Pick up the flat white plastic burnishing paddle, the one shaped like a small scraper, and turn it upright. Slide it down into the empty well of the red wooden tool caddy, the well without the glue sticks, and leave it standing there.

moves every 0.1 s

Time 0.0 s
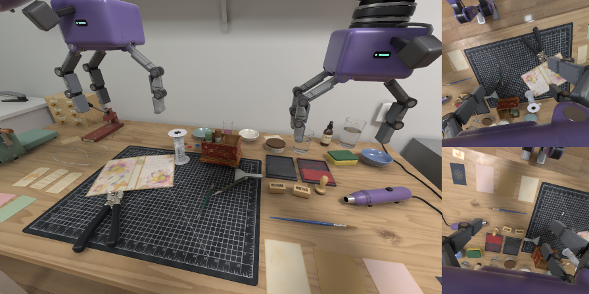C531 R551535323500600500402500520128e608491263 L454527333500600500402500520128e391494286

R500500500500500500497
R498503505500502500500
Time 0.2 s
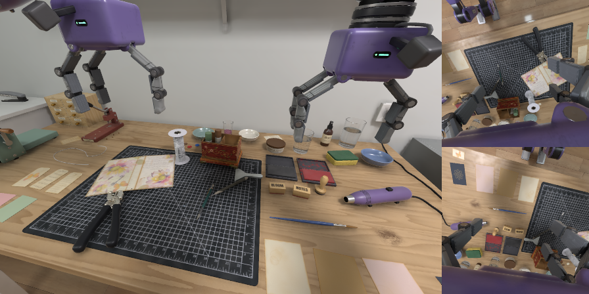C531 R551535323500600500402500521128e608491263 L454527333500600500402500520128e391494286

R496508512500504500487
R493513522500515500500
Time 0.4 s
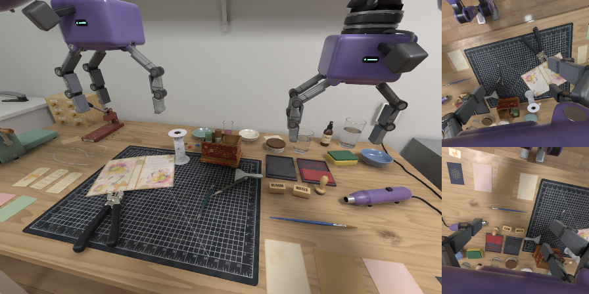C531 R550538326500600500403500526127e607491265 L454526333500600500402500520128e391494286

R490517532500531500477
R488519537500544500500e477499523
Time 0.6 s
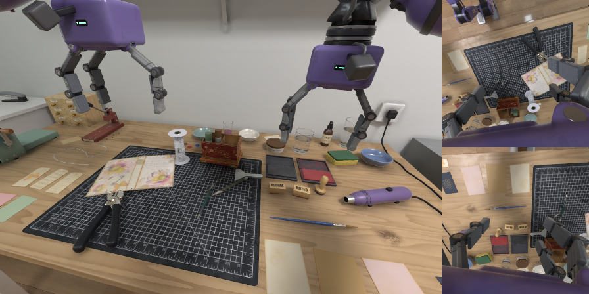C531 R547542334500600499414500552105e603492270 L454527333500600500402500520128e391494286

R488519538500550500488e475498522
R488517537501553500500e474499522
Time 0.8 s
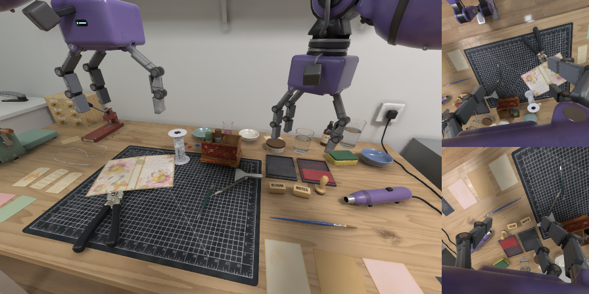C531 R545546342500600499440501580095e598491275 L454527333500600500402500520128e391494286

R488517535501553500487e474501521
R488515534501553500500
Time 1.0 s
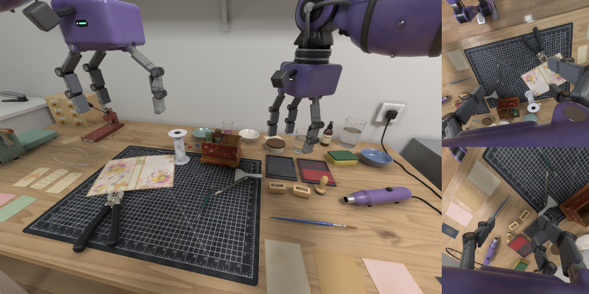C531 R542549350500600499476501597085e591492280 L454527333500600500402500520128e391494286

R489514532501553500487
R490513530501553500500
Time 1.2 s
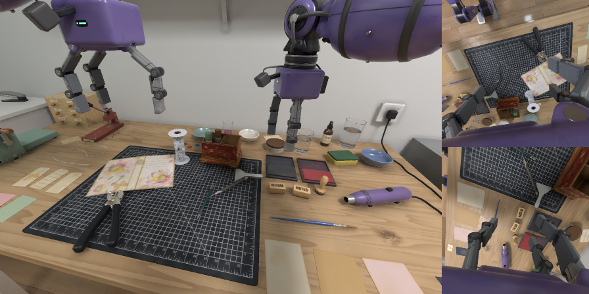C531 R540552356500600499516501599075e586493284 L454527333500600500402500520128e391494286

R491513528501553500486e473503516
R492514526501553500500e474503514
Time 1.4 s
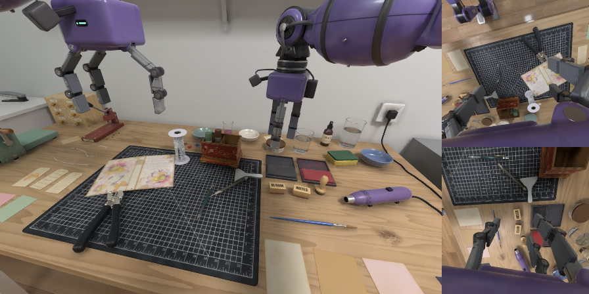C531 R538555362500600499554501584064e579494288 L454527333500600500402500520128e391494286

R492513524501553499487e475506513
R493513521501553500500e478507512
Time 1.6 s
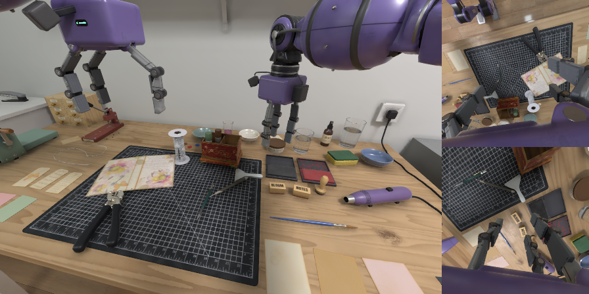C531 R536558367500600499583500556054e574495291 L454527333500600500402500520128e391494286

R494514519501553500500e479506510
R495514516501553500500
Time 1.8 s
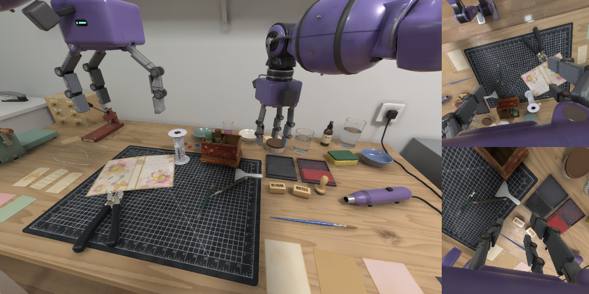C531 R535561371500600500598500520054e569497293 L454527333500600500402500520128e391494286

R495514513500553500500
R496515512500553500500
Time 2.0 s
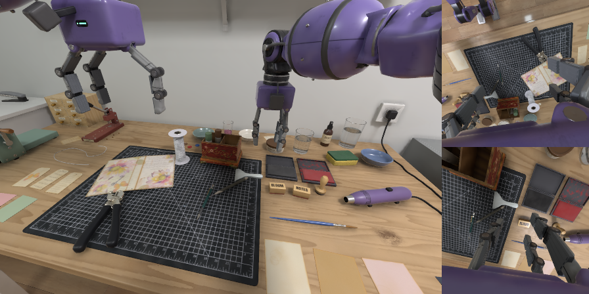C531 R534563373500600499599500490054e565499295 L454527334500600500402500520128e391494286

R497516510501553500500
R498517508501553499500
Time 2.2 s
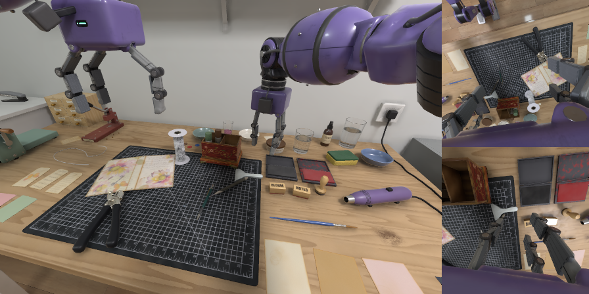C531 R533568376500600500582500443054e562501296 L454527333500600500402500520128e391494286

R498517505500553500500
R498521504500549500500
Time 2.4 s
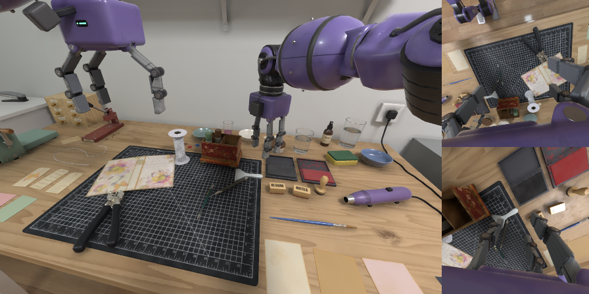C531 R533572377500600500554500416054e560503298 L454527333500600500402500520128e391494286

R499525503500543500500e494506503
R500525502500529500500
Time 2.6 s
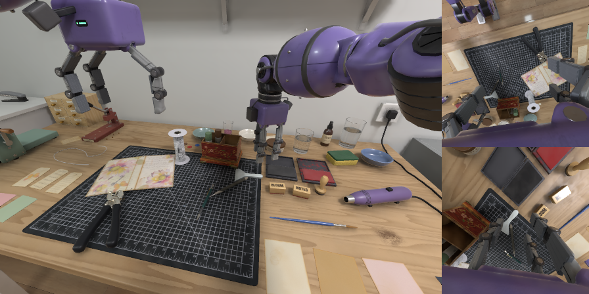C531 R533576378500600500532500405054e559504298 L454527333500600500402500520128e391494286

R500521501500512500500
R500514500
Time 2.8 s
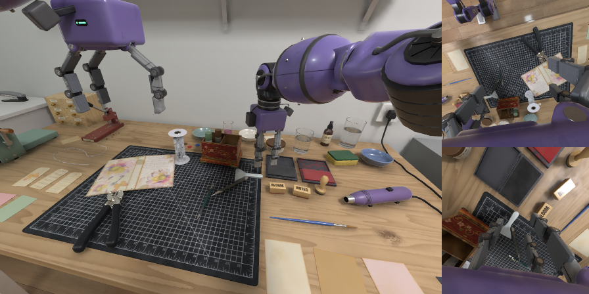C531 R533581378500600499522500402054e559506299 L454527333500600500402500520128e391494286

R500506500
hold
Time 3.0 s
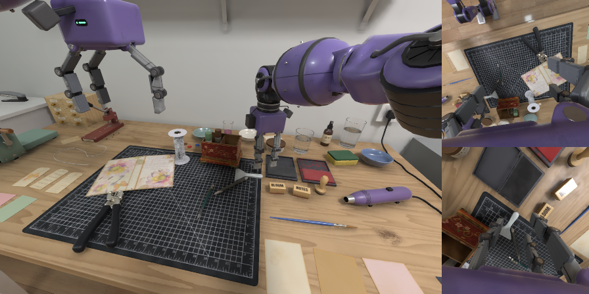C531 R533583378500600500522500402054e559507299 L454526333500600500402500520128e391494286

hold
R500506500501500500487
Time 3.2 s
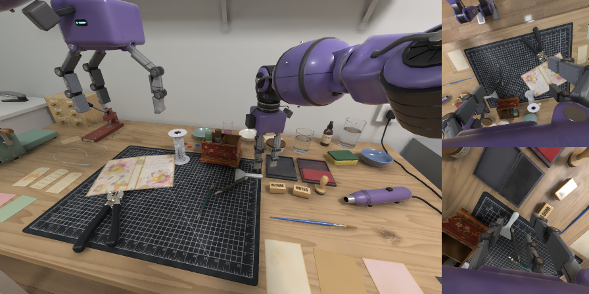C531 R533583378500600500522500402054e559507299 L454526333500600500402500520128e391494286

R500513500
R500523500
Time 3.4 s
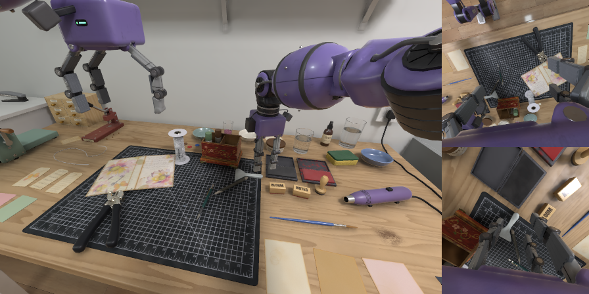C531 R533585378500600500522500402053e559507299 L454526333500600500402500520128e391494286

R500529500499499500500
R500529500
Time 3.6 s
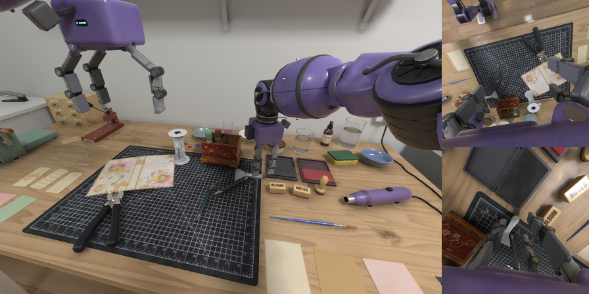C531 R533593378500600499523499403041e559511300 L454527333500600500402500520128e391494286

R500525500
R500518500
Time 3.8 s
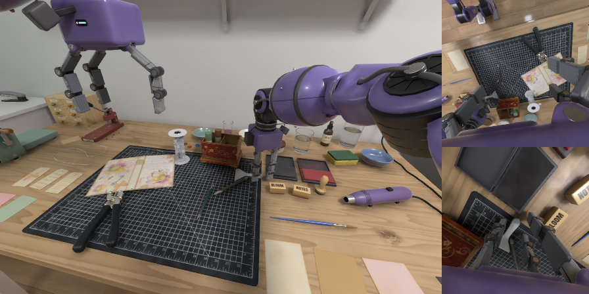C531 R533598378500600499523499403041e559514301 L454527333500600500402500520128e391494286

R500511500
R500505500
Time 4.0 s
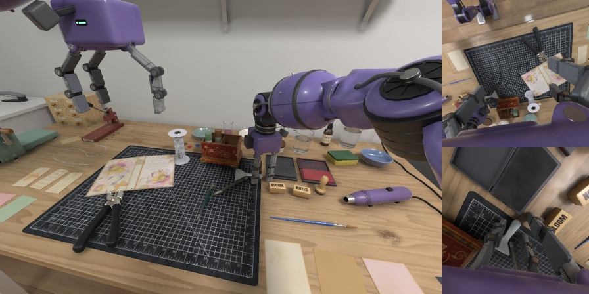C531 R533600378500600500523500403041e559515301 L454526333500600500402500520128e391494286

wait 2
R500501500500500500460
hold
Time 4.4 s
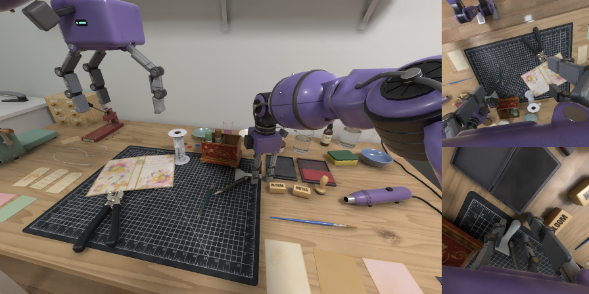C531 R533600378500600500523500403041e559515301 L454527333500600500402500520128e391494286

hold
hold
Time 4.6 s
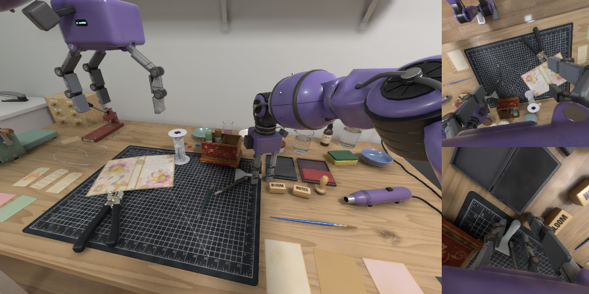C531 R533600378500600500523500403041e559515301 L454527333500600500402500520128e391494286

hold
hold
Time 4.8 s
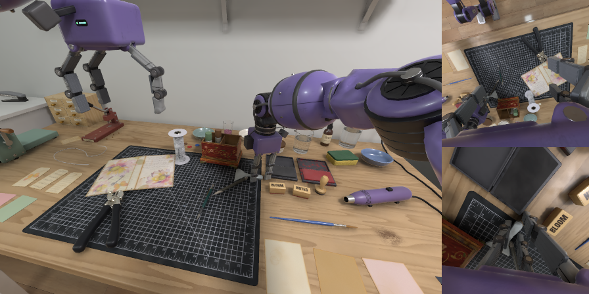C531 R533600378500600500523500403019e559515301 L454527333500600500402500520128e391494286

hold
hold
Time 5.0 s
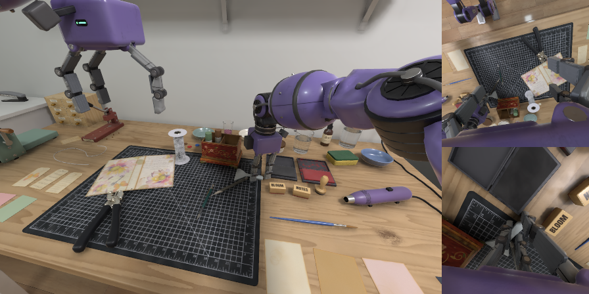C531 R533600378500600500523500403014e559515301 L454527333500600500402500520128e391494286

R500499499
R500495497
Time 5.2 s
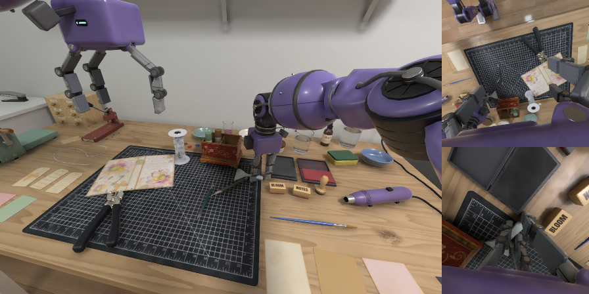C531 R533600378500600500523500403014e559515301 L454527333500600500402500520128e391494286

R500487496
R500473497
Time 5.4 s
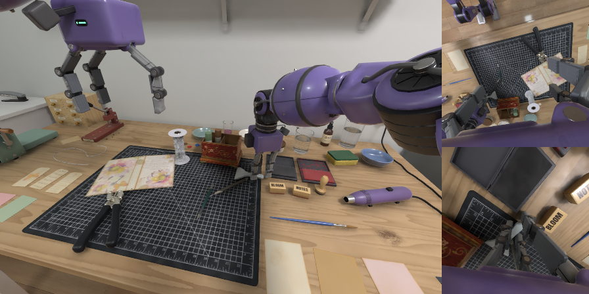C531 R533598377500600500523500403014e560513300 L454527333500600500402500520128e391494286

R500462498
R500455499
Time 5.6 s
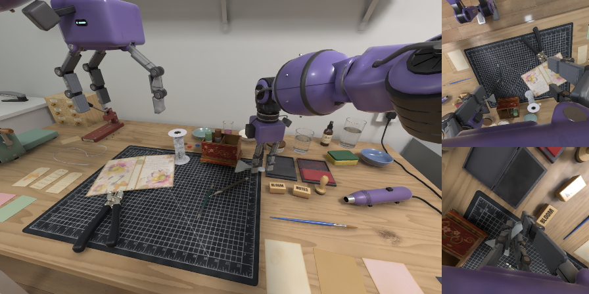C531 R533587376500600500523500403014e561508299 L454526333500600500402500520128e391494286

R499455500
R499465500
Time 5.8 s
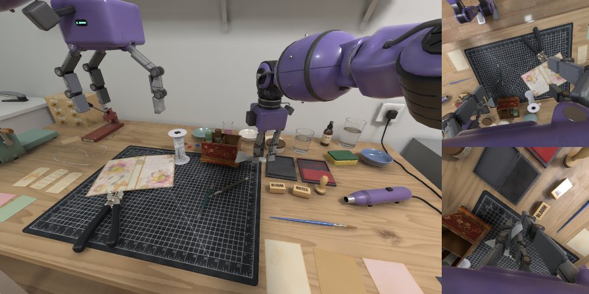C531 R532578376500600500523500403014e561504298 L454526333500600500402500520128e391494286

R500479500
R501491500
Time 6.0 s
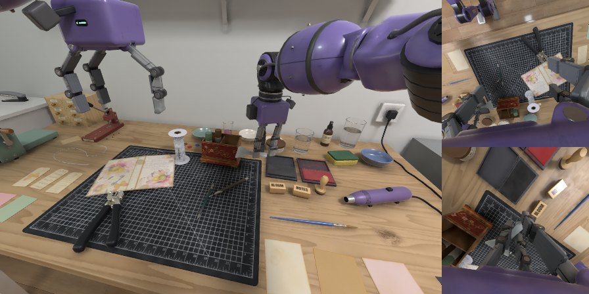C531 R533574376500600500523500403014e560502297 L454527333500600500402500520128e391494286

hold
hold
hold
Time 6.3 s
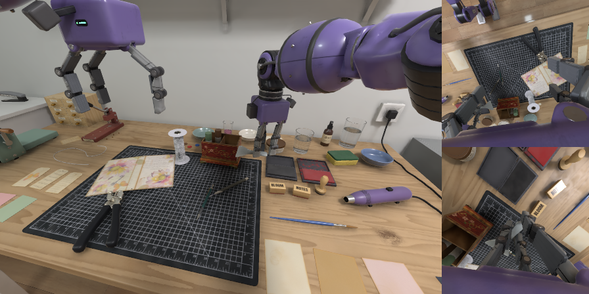C531 R533574376500600500523500403014e560502297 L454527333500600500402500520128e391494286

R500490500500497500500
R499480501501492500500
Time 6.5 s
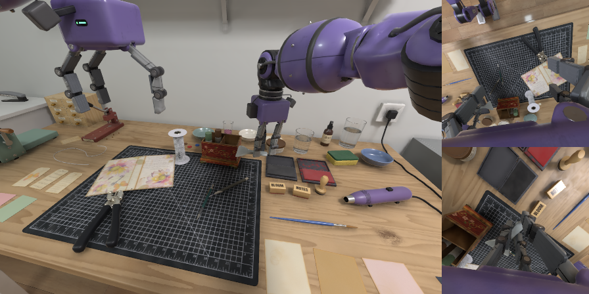C531 R533573376500600500524500403014e560501297 L454527333500600500402500520128e391494286

R498474503502477503500e500490495
R496474504504462505500
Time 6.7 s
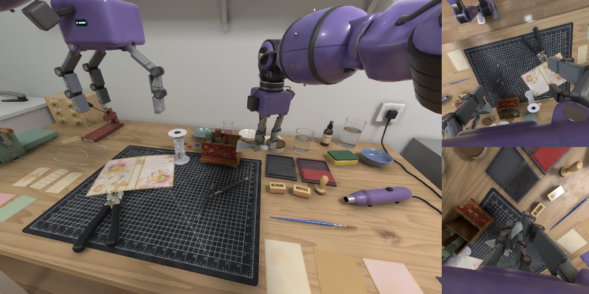C531 R532567377498600501539502408014e560499296 L454526333500600500402500520128e391494286

R492476509509454509500
R489479513514453512500
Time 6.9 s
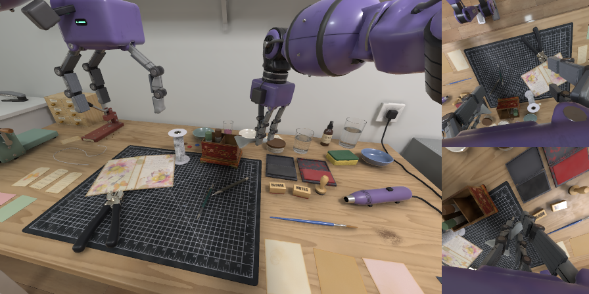C531 R531561378491599505568510427014e563498295 L454526333500600500402500520128e391494286

R486484516519454515500
R483486519523456516500
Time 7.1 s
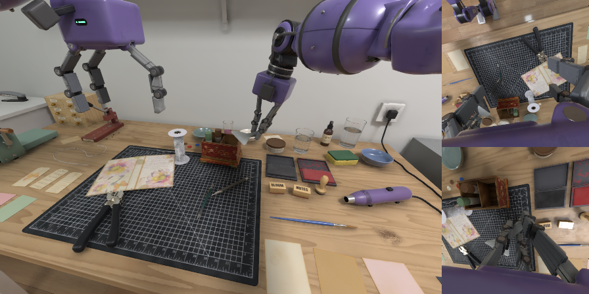C531 R527557382477597513586526457014e569499294 L454526333500600500402500520128e391494286

R482489520527458514500
R481491521531460513500
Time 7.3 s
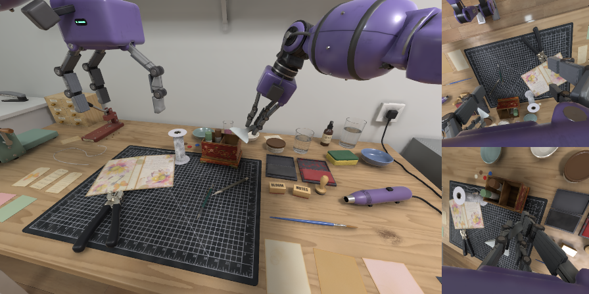C531 R523555386462590521591541492014e575503293 L454526333500600500402500520128e391494286

R481494521534463511500
R482496521537465509500
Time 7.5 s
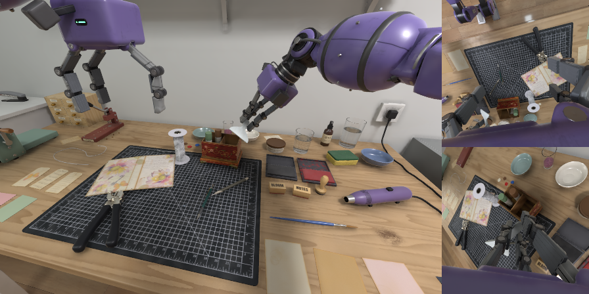C531 R519553391447580530584546528014e581509293 L454526333500600500402500520128e391494286

R481497521540468508500
R481499521542471507500
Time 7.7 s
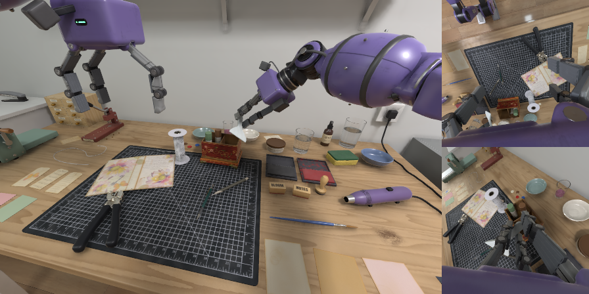C531 R515552395435566536571537560014e584517294 L454526333500600500402500520128e391494286

R481501520545474505500
R483502518547478503500
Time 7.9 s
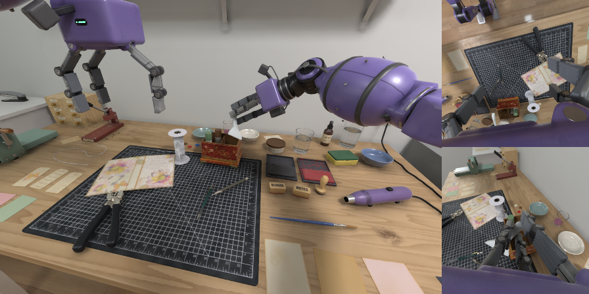C531 R512552398427555540559522578014e586528295 L454526333500600500402500520128e391494286

R487503515545482500500e497547501
R489504512541486498500e491540502
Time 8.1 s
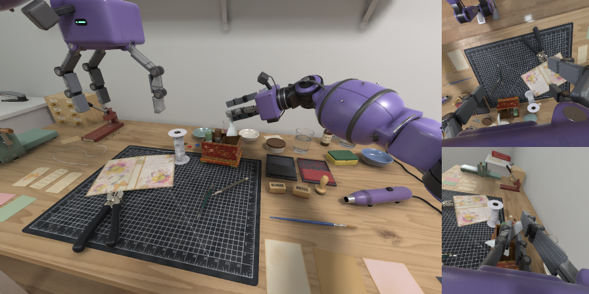C531 R509552402419538544546493589014e585538295 L454526333500600500402500520128e391494286

R492504509531491498500
R495504505521495498500
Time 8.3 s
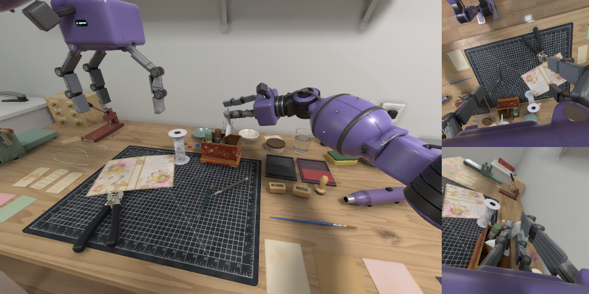C531 R506553405415525546536463586014e583545296 L454527333500600500402500520128e391494286

R497502502511498499500
hold
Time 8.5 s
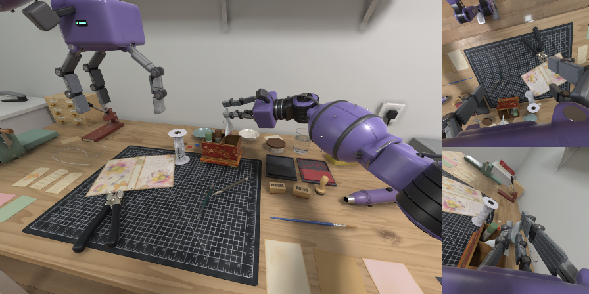C531 R506554405414521547534455583014e582548296 L454527333500600500402500520128e391494286

hold
R500500500
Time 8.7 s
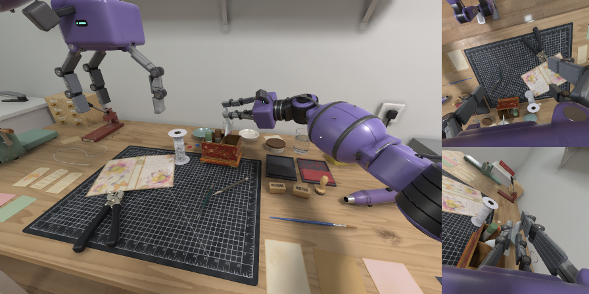C531 R506554405414521547534455582014e582548296 L454527333500600500402500520128e391494286

R500501500
R500505500
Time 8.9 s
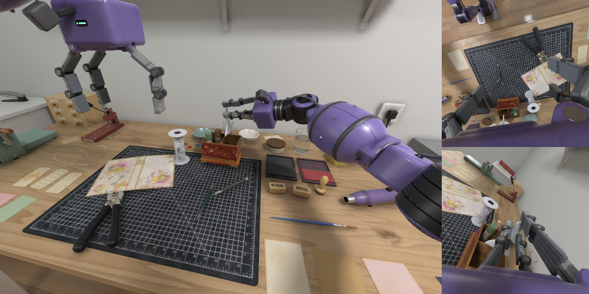C531 R506554405414521547534455582014e582548296 L454527333500600500402500520128e391494286

R500512500
R500520499
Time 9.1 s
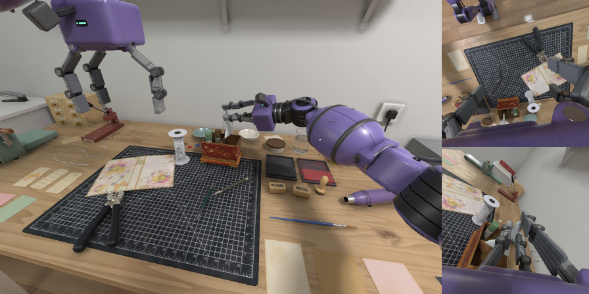C531 R506557405414521547534455583014e582549296 L454527333500600500402500520128e391494286

R500525499
R499527499
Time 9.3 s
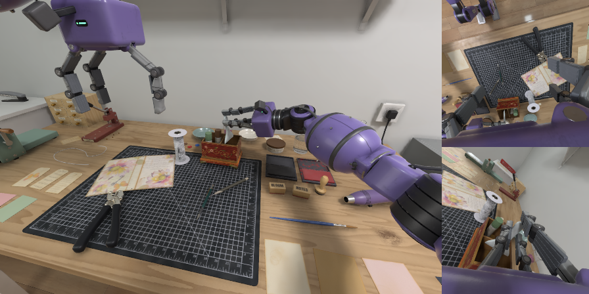C531 R506563405414521547534455582014e581552295 L454527333500600500402500520128e391494286

R498528500
R495527500
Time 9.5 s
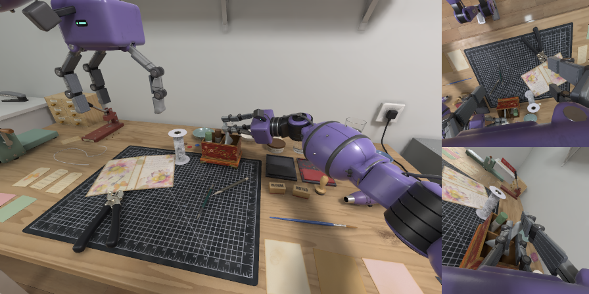C531 R505569405414521547534455583014e580556295 L454527333500600500402500520128e391494286

R494525501
R496519501
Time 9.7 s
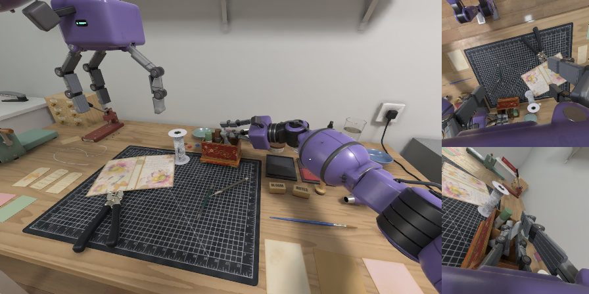C531 R504574405414521547534455583014e578559295 L454527333500600500402500520128e391494286

R498512500
R500505500
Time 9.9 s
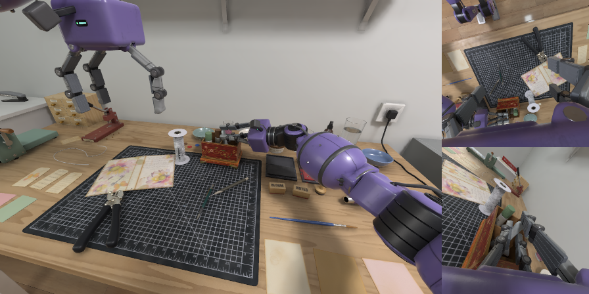C531 R504576405414521547534455582014e577561295 L454527333500600500402500520128e391494286

hold
hold
R500500499500500500515
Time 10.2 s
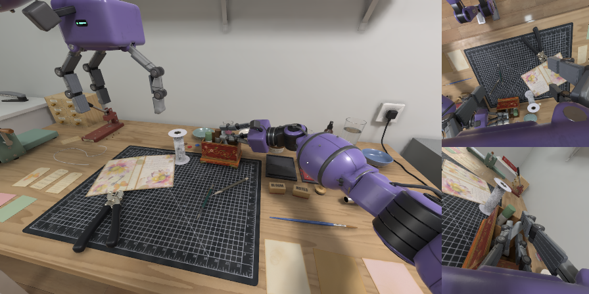C531 R504577405414521547534455583014e577561295 L454527333500600500402500520128e391494286

hold
hold
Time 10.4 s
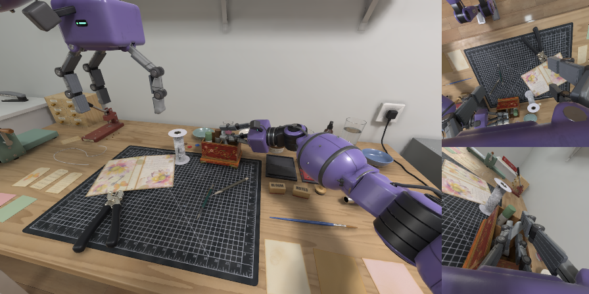C531 R504577405414521547534455582014e578561294 L454527333500600500402500520128e391494286

hold
hold
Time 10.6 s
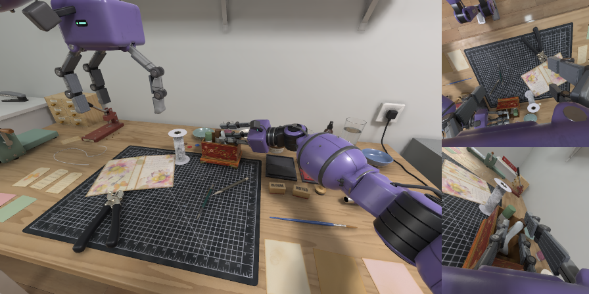C531 R504577405414521547534455582029e578561294 L454527333500600500402500520128e391494286

hold
R501499500
R504495498
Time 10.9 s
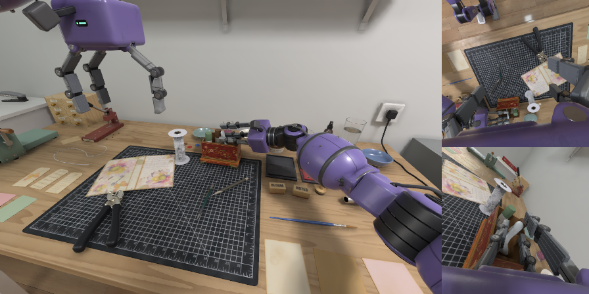C531 R504577405414521547534455583029e578561294 L454527333500600500402500520128e391494286

R508489496500500500533
R516482492
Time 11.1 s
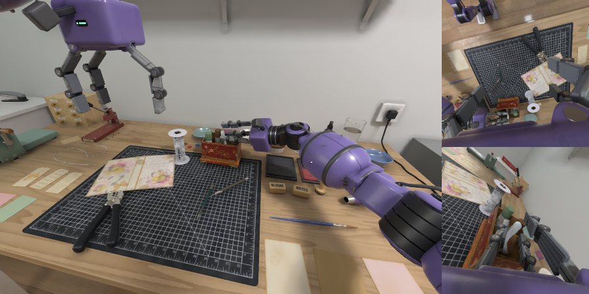C531 R505574404414521547534455582029e580560294 L454527333500600500402500520128e391494286

R522476487500499500540
R529474484500499500540
